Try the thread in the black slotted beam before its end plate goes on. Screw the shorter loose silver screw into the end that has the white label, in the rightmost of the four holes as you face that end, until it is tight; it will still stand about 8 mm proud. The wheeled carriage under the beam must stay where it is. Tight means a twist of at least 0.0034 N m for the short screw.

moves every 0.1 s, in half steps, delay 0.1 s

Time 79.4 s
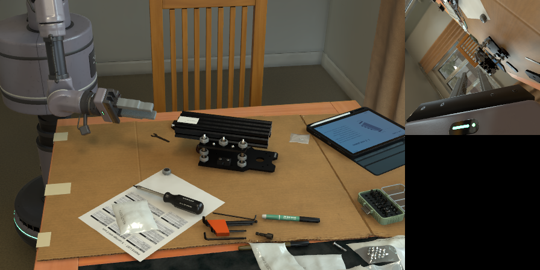C530 R470669578597500476513585551030e395595623

done
